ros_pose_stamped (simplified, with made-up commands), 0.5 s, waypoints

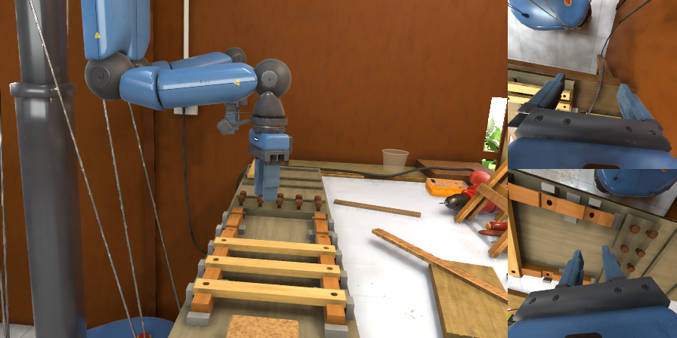R 383 -298 99, 0 -1 -100, -23 97 -1, 35. L 364 305 137, 0 -1 -100, 21 98 -1, 94. Base. Camera 241 -1128 349, 13 96 -24, 99 -13 4
right_pose: {position: {x: 0.3832, y: -0.2981, z: 0.0995}, orientation: {x: 0.113, y: -0.994, z: 0.003, w: 0.001}}
right_gripper: {position: 0.0347}
left_pose: {position: {x: 0.3636, y: 0.3048, z: 0.1372}, orientation: {x: -0.108, y: -0.994, z: 0.003, w: 0.001}}
left_gripper: {position: 0.0936}
base: {forward: 0.0000, left: 0.0000, turn_left: 0.000}

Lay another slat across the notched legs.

right_pose: {position: {x: 0.4214, y: -0.0991, z: 0.0991}, orientation: {x: 0.379, y: -0.925, z: 0.001, w: -0.003}}
left_pose: {position: {x: 0.3639, y: 0.3048, z: 0.1374}, orientation: {x: -0.108, y: -0.994, z: 0.003, w: 0.001}}
base: {forward: -0.0001, left: 0.0000, turn_left: 0.000}
